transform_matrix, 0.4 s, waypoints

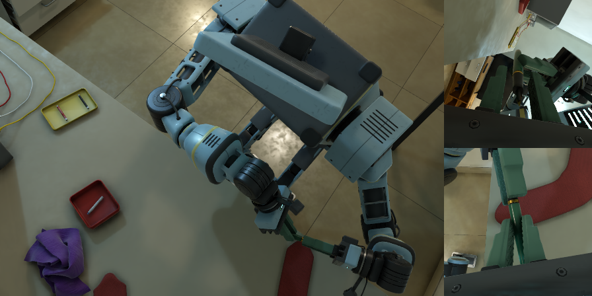R 387 273 126, -13 65 -75, 92 36 16, 12. L 370 317 126, 39 -90 -18, 25 -8 96, 28. Base. Camera 760 298 1142, -36 -27 -89, -72 68 8
right matrix: -0.378 0.917 -0.125 0.387 0.665 0.363 0.652 0.273 0.644 0.163 -0.748 0.126; gripper: 0.012
left matrix: 0.883 0.254 0.394 0.370 0.425 -0.080 -0.901 0.317 -0.197 0.964 -0.179 0.126; gripper: 0.028
base: 0.000 0.000 0.000

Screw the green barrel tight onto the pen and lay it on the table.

right matrix: -0.375 0.918 -0.127 0.387 0.671 0.363 0.646 0.272 0.639 0.158 -0.753 0.127; gripper: 0.000
left matrix: 0.360 0.846 0.393 0.369 0.326 0.281 -0.903 0.317 -0.874 0.454 -0.175 0.126
base: 0.000 0.001 0.000
